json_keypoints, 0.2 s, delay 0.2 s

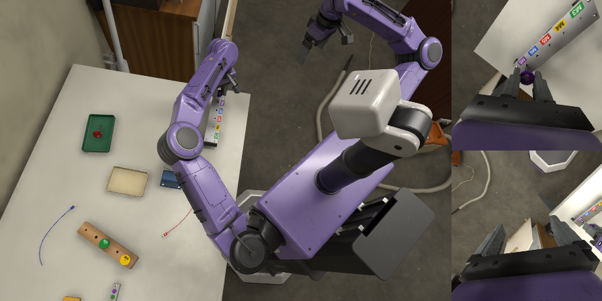R 367 -337 269, 0 0 -100, 0 100 0, 94. L 516 -74 102, 0 0 -100, 25 97 0, 29. Base. Camera 110 334 949, 24 -30 -92, -66 -75 7
{"right": {"points": [366.7, -336.7, 388.8, 366.7, -393.6, 268.7, 366.7, -279.6, 268.8]}, "left": {"points": [516.1, -74.7, 221.5, 522.4, -50.7, 101.6, 510.3, -97.8, 101.4]}, "base": [0.0, 0.0, 0.000]}

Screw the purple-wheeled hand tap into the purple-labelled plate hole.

{"right": {"points": [366.5, -336.6, 388.7, 366.5, -393.6, 268.7, 366.5, -279.6, 268.7]}, "left": {"points": [515.9, -74.4, 221.5, 536.1, -69.3, 101.6, 496.7, -79.6, 101.4]}}
